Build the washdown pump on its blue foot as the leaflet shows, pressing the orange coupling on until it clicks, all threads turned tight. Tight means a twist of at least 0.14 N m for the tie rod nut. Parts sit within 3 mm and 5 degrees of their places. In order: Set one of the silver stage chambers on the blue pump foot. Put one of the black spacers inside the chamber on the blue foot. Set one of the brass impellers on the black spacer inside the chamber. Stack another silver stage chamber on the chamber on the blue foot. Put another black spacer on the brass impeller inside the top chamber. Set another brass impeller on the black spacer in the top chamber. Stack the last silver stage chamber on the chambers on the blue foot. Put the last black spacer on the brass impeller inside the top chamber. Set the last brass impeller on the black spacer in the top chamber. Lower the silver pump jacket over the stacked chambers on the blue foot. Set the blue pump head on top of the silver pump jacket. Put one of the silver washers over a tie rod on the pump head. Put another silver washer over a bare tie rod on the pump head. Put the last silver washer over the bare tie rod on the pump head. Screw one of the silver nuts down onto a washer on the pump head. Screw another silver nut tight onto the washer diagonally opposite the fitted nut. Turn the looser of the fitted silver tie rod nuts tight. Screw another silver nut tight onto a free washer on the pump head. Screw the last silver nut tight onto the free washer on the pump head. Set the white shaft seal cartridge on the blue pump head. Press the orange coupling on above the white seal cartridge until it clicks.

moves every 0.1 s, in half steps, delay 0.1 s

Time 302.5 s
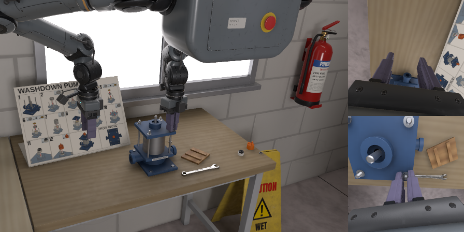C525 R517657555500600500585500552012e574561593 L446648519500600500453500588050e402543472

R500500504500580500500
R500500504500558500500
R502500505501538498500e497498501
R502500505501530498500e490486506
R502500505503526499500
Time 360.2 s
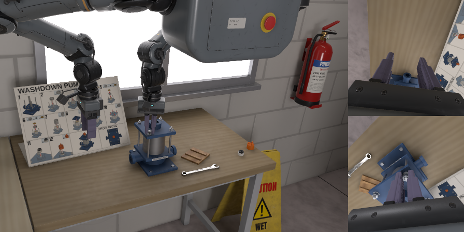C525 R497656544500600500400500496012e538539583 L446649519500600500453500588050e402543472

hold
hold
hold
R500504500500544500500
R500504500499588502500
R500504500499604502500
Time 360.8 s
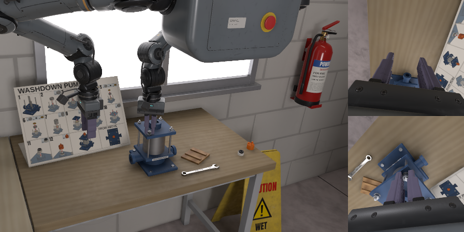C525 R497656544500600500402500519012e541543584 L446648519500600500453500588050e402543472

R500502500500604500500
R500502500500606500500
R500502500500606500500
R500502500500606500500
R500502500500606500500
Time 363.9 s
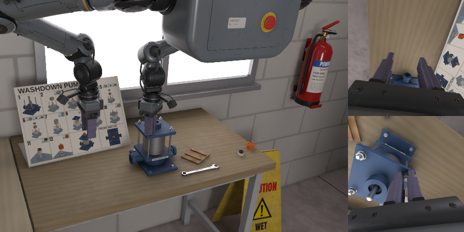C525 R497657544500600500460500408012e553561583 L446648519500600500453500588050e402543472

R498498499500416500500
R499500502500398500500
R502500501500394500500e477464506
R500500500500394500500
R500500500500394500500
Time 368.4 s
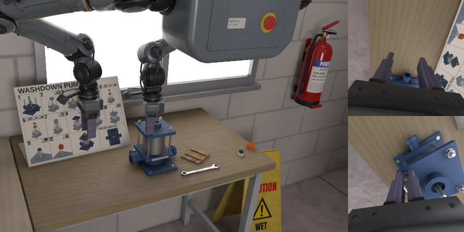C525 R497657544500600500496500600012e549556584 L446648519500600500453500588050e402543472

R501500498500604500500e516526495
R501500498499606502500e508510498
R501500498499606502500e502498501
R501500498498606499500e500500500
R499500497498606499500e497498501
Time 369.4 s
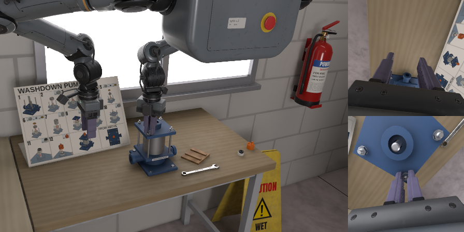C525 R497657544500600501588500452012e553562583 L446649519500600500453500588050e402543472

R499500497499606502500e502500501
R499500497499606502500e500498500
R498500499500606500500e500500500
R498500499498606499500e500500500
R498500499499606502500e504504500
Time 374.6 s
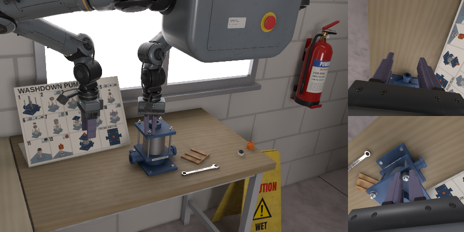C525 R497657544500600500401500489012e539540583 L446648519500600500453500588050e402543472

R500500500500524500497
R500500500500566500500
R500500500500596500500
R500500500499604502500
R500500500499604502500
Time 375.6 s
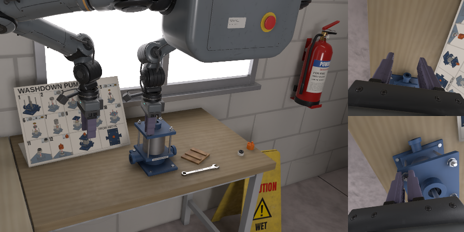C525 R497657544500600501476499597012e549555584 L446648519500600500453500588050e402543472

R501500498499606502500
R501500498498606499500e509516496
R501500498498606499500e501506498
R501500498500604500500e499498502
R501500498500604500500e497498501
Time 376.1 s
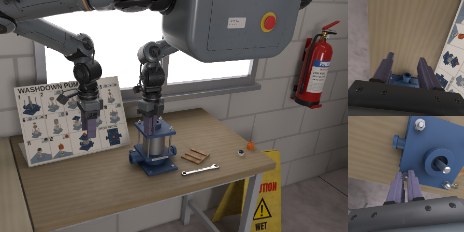C525 R497657544500600500576500565012e553562583 L446648519500600500453500588050e402543472

R499500497500606500500e500500500
R499500497500606500500e498498499
R499500497500606500500e500500500
R499500497499606502500e499498502
R499500497499606502500e504504500
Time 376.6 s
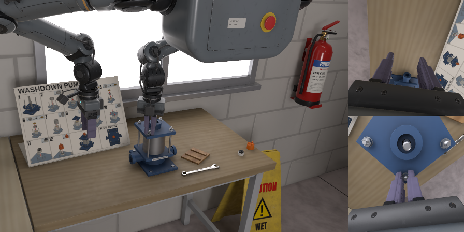C525 R497657544500600501596500470012e553561583 L446649519500600500453500588050e402543472

R499500497497606501500e503502499
R499500497498606499500e500500500
R499500497500606500500e500502500
R498500499500606500500e500498500
R498500499499606502500e501502498
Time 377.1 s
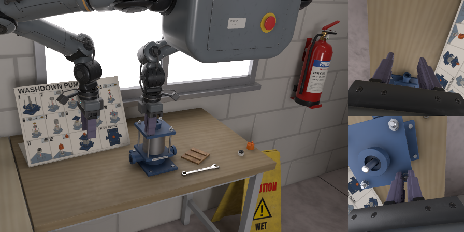C525 R497657544500600500526500403012e553562583 L446648519500600500453500588050e402543472

R498500499499606502500e499498502
R498500499499582502500
R498500499500538500500
R498500499500510500500
hold
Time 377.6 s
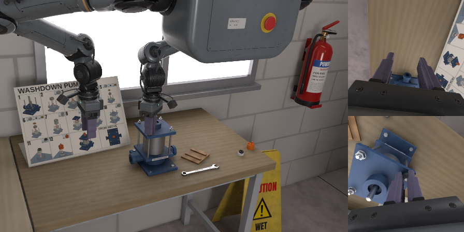C525 R497657544500600500460500408012e553563583 L446648519500600500453500588050e402543471

hold
R498500499500500500508
hold
hold
hold
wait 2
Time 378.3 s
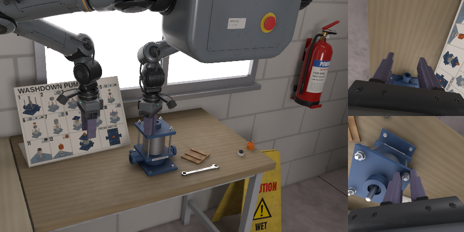C525 R496657544500600500460500409020e553563583 L446648519500600500453500588050e402543471

R500500500500476500500
R500500500500432500500e487474507
R500500500500404500500
R499500502500396500500
R502500501500394500500e478464507
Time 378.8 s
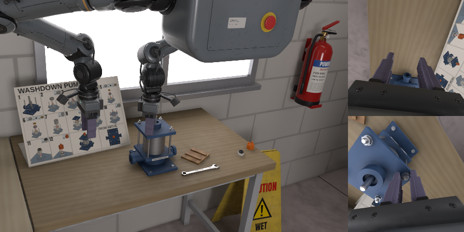C525 R496657544500600500512500401020e550557584 L446648519500600500453500588050e402543472

R500500500500394500500
R500500500500394500500
R500500500500394500500e475460500
R500498500500394500500
R500498500500396500500
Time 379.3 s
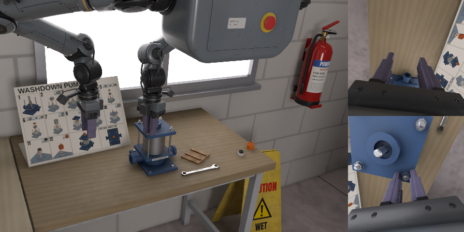C525 R497657544500600500590501457020e543546584 L446648519500600500453500588050e402543472

R500500500500394500500
R500500500500394500500e485482494
R500500500500396500500e496496498
R502500501501394498500e500502500
R500500500500394500500e500500500
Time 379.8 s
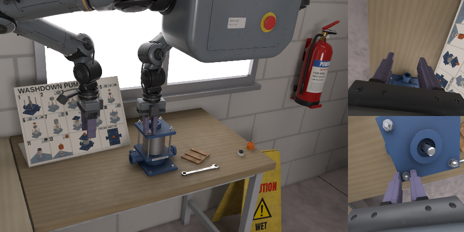C525 R497657544500600500585500553020e540542583 L446648519500600500453500588050e402543472

R498500499500394500500e502502501
R499500502500394500500e504502502
R500500500500394500500e498498499
R500500500500394500500e498496499
R500500500500394500500e502502501
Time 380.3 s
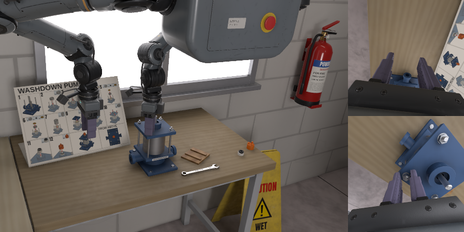C525 R497657544500600500500500600020e540542583 L446648519500600500453500588050e402543472

R500500500500394500500e504504502
R500500500500394500500e498498499
R500500500500396500500e498496499
R500500500500394500500e500500500
R500500500500394500500e496498498
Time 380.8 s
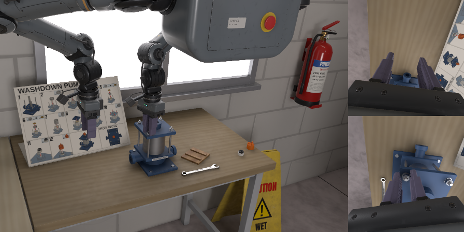C525 R496657544500600500416500554020e540542583 L446648519500600500453500588050e402543472

R500500500500394500500
R500500500500418500500e490484497
R500500500500462500500
hold
R500498500500500500500
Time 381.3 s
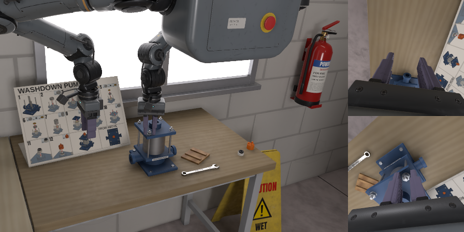C525 R497657544500600500401500489020e538539583 L446648519500600500453500588050e402543472

R500500500500500500488
hold
hold
hold
hold
hold
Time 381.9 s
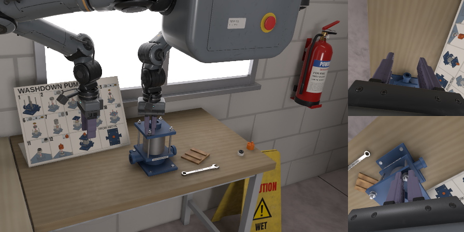C525 R497657544500600500401500489012e538539583 L446648519500600500453500588050e402543472

hold
R500500500500500500495
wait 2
R500500500500546500500
R500500500500592500500
R500500500500606500500
R500500500500608500500
R500500500500608500500
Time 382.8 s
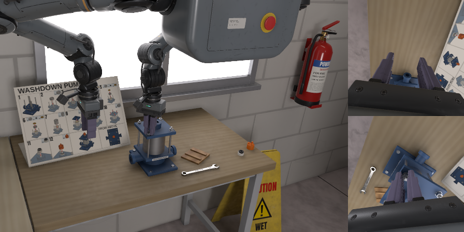C525 R497657544500600500409500542012e542545584 L446648519500600500453500588050e402543471

R500500500500608500500
R500500500500608500500
R500500500500608500500
R500500500499608502500
R501500498499608502500
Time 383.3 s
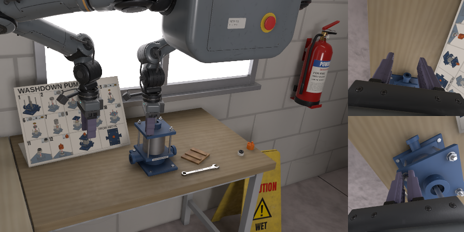C525 R497657544500600500490500599012e549556584 L446648519500600500453500588050e402543471

R501500498500610500500
R501500498500608500500e507514495
R499500497500608500500e503504499
R499500497500608500500e500500500
R499500497499608502500e499498502
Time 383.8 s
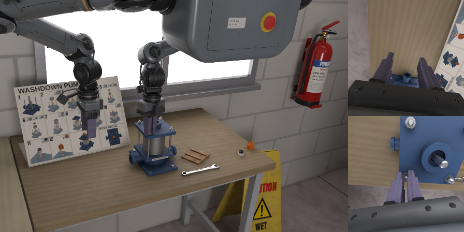C525 R497657544500600501586500551012e553562583 L446649519500600500453500588050e402543472

R499500497499608502500e502500501
R499500497499610502500e500498500
R499500497499610502500e502500501
R499500497499608502500e502502501
R499500497499604502500e502502501
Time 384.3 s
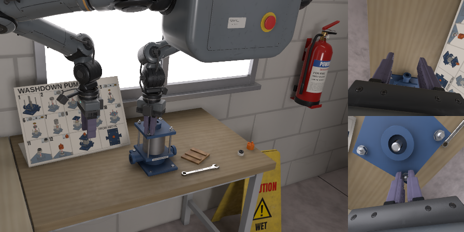C525 R497657544500600501588500452012e553562583 L446649519500600500453500588050e402543472

R499500497499578502500e499494502
R498500499499550502500
R498500499500538500500
R498500499500536500500
R498500499499536502500e499498502
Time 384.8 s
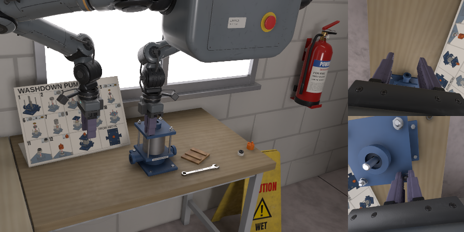C525 R497657544500600501545500411012e553563582 L446649519500600500453500588050e402543472

R498500499499540502500e495490504
R498500499500566500500e499498502
R498500499500594500500e502502501
R498500499499606502500e502500501
R498500499499600502500e502500501
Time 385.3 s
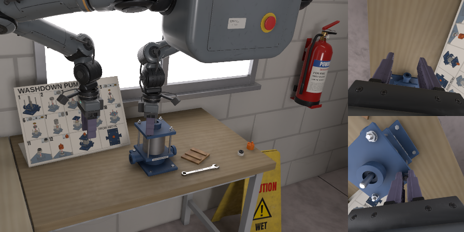C525 R497657544500600500483500401012e553562583 L446648519500600500453500588050e402543471

R498500499500562500500
R498500499500522500500
hold
hold
R498500499500500500510
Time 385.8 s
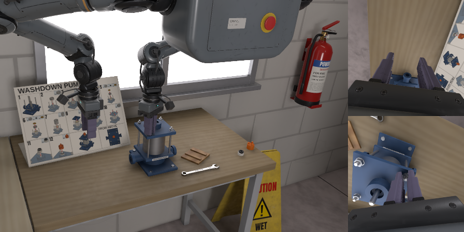C525 R497657544500600500447500415012e553563583 L446648519500600500453500588050e402543472

R498500499500500500509
hold
hold
R502500501500492500500
R502500501500454500500
R500500500500414500500
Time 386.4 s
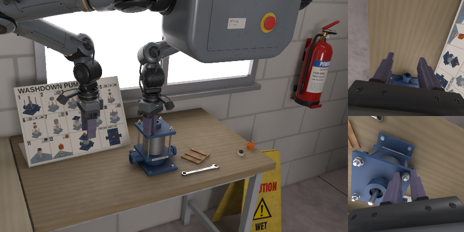C525 R497657544500600500453500412021e553562583 L446648519500600500453500588050e402543471

R498500499500398500500e480464508
R500500500500396500500
R501500503500394500500
R502500501500394500500e474464502
R500498500500394500500
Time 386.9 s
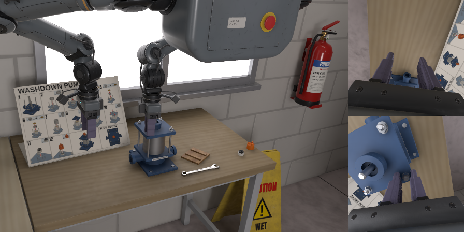C525 R497658544500600500547500412021e547552584 L446649519500600500453500588050e402543472

R500498500500394500500
R500500500500396500500e474460498
R500500500500396500500
R500500500500394500500e480474494
R500500500500394500500e492488498
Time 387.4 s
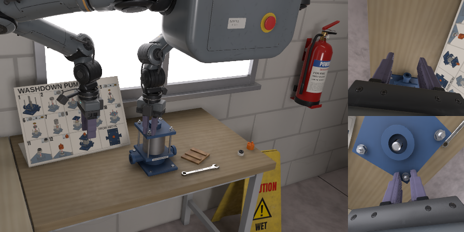C525 R497657544500600500600500492021e540543583 L446648519500600500453500588050e402543472

R500500500500394500500e498498499
R500500500500394500500e504504502
R500500500500394500500e500498500
R502500501500394500500e498498499
R500500500500394500500e500500500
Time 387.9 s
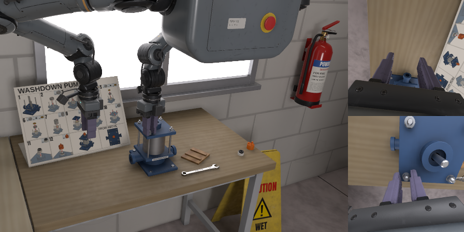C525 R497657544500600500560500580021e540542583 L446648519500600500453500588050e402543472

R500500500500396500500e502504501
R500498500500394500500e502500501
R500500500500394500500e500500500
R500502500500394500500e498498499
R500500500500394500500e498498499
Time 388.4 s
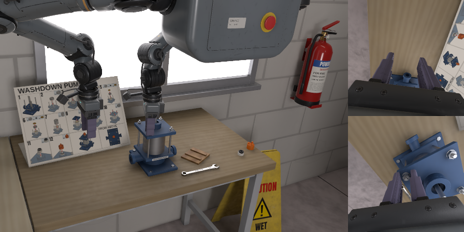C525 R497657544500600500464500593021e540542583 L446649519500600500453500588050e402543472

R500498500500394500500e500498500
R500500500500394500500e502504501
R500500500500394500500e504504502
R500500500500402500500e500498500
R500500500500440500500
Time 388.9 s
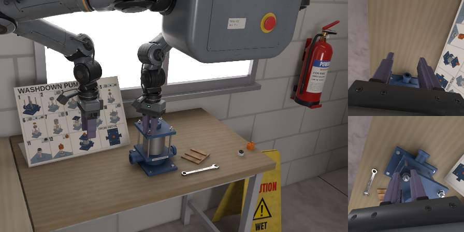C525 R497657544500600500404500529021e540542583 L446649519500600500453500588050e402543472

R500500500500480500500
R500500500
R500500500500500500487
hold
hold
hold
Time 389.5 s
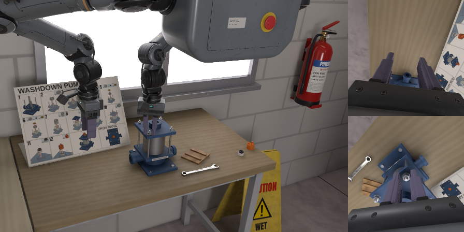C525 R497657544500600500400500503019e539542583 L446648519500600500453500588050e402543472

hold
hold
R500500500500500500495
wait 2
R500500500500540500500
R500500500500580500500
R500500500500594500500
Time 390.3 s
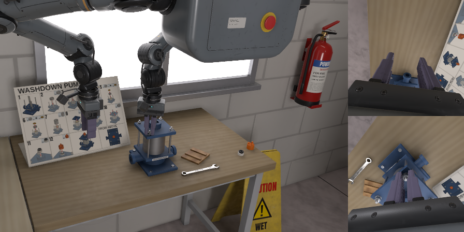C525 R497657544500600500403500524012e542545584 L446648519500600500453500588050e402543472

R500500500500596500500
R500500500500596500500
R500500500500596500500
R500500500499596502500
R500500500499594502500
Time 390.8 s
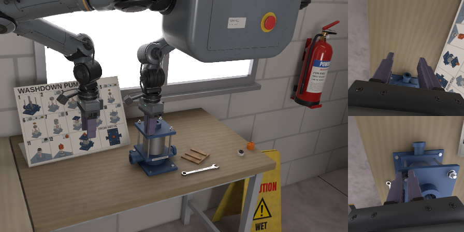C525 R497657544500600500451500587012e547552584 L446648519500600500453500588050e402543472

R500500500500596500500
R501500498500596500500
R501500498500594500500
R501500498500594500500e514524494
R501500498500596500500e505508498
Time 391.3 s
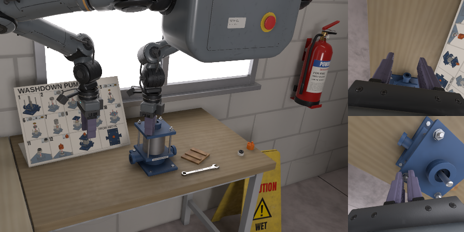C525 R497658544500600500547500588012e553562583 L446648519500600500453500588050e402543472

R501500498500594500500e496494503
R499500497499588502500e499496502
R499500497499582502500e503504499
R499500497500580500500e500500500
R499500497500580500500
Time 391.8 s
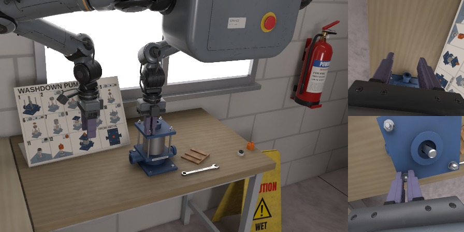C525 R497658544500600501597500524012e553562583 L446648519500600500453500588050e402543472

R499500497500578500500e500500500
R499500497497578501500e499496502
R499500497499578502500e498494504
R499500497499580502500e500500500
R499500497500580500500e503502499
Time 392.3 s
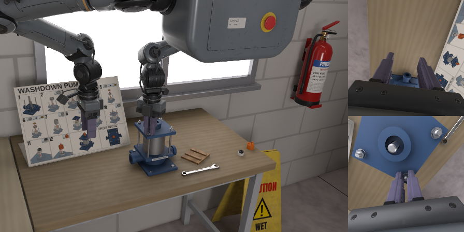C525 R497658544500600501587500451012e553562583 L446649519500600500453500588050e402543472

R499500497500578500500e500500500
R499500497499578502500
R498500499499576502500e499498502
R498500499500560500500
R500500500500486500500e504506497
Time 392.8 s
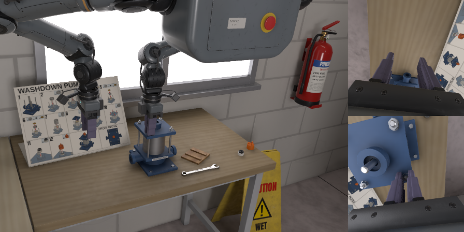C525 R497658544500600500540500408012e553562583 L446648519500600500453500588050e402543472

hold
hold
hold
hold
R500500500500512500500e495494502
R501500498500528500500e492490502
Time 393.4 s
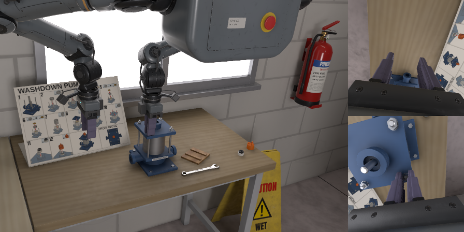C525 R497658544500600500543500410012e553563583 L446648519500600500453500588050e402543472

R501500498500546500500
R499500497500558500500e501502498
R499500497500542500500
hold
R501500498
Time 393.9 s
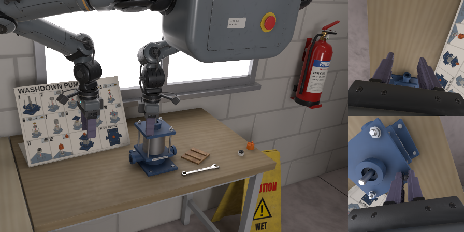C525 R497658544500600501511501401013e553562583 L446648519500600500453500588050e402543472

hold
R501500498498502499510
R501500498498502499508
hold
hold
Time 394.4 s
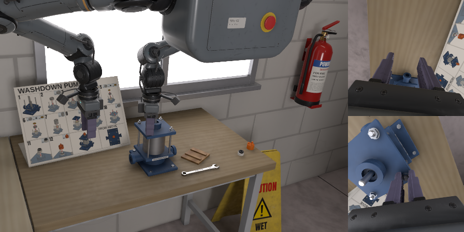C525 R497658544500600500510500400021e553562583 L446648519500600500453500588050e402543472

hold
hold
hold
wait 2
R500480500e492476511
R502460501e484452521
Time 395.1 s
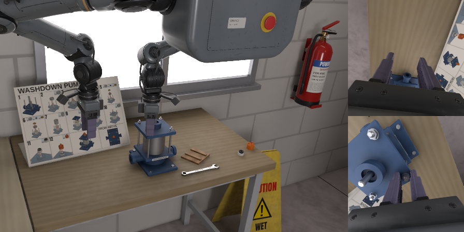C525 R497656544500600500509500400021e552561583 L446649519500600500453500588050e402543472

R508436506502500501500e484426530
R522422510500500500523e494408537
R551436523500496500500e527426544
R578466533500492500500e560456545
R589500536498488499500e579486540
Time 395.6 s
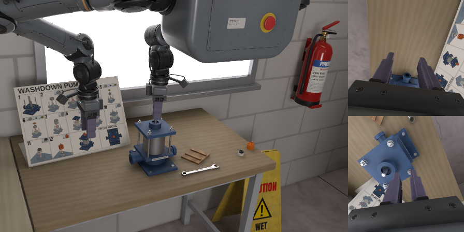C525 R507640549499600501512501401028e557542594 L446648519500600500453500588050e402543471

R588526538498486499500
R587540537500488500500
R588542535501490498500
R587544537501490498500e583506515
R585544536500490500500e587504510
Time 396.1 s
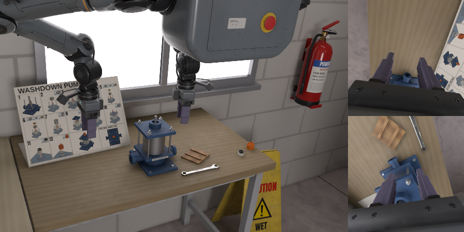C525 R529649558500600500522500402044e576544600 L446648519500600500453500588050e402543471

R587544537500490500500e592504506
R588544535500488500500
R585542536500488500500e603514489
R585542536500490500500e604514483
R587544537500490500500e602514475
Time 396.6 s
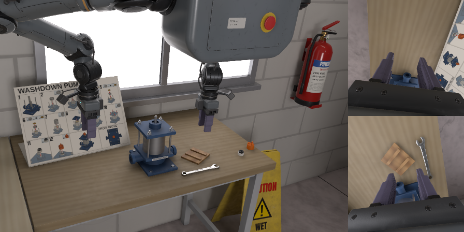C525 R555662569500600500533500406044e607547599 L446648519500600500453500588050e402543471

R587544537500490500500e595510471
R587544537500490500500e589510466
R587544537500488500500
R585544536500486500500
R583542535502486501500e554502470
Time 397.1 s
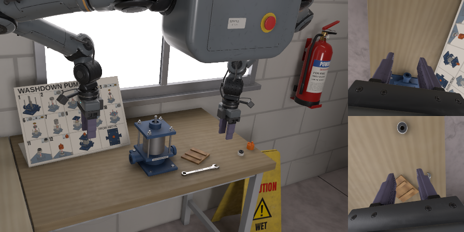C525 R579674579501600500543500410044e628548591 L446648519500600500453500588050e402543471

R579544535502488501500e547506471
R573544530500492500500
R550536522
R527528512
R512516504
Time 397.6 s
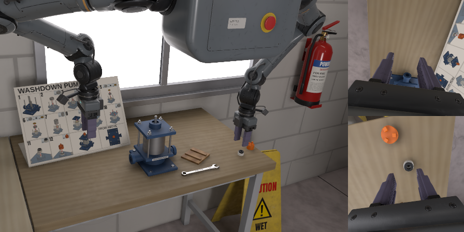C525 R595685586500600500548500413044e635551586 L446648519500600500453500588050e402543472

hold
hold
R501514498
R502528492500502500500
R500534491
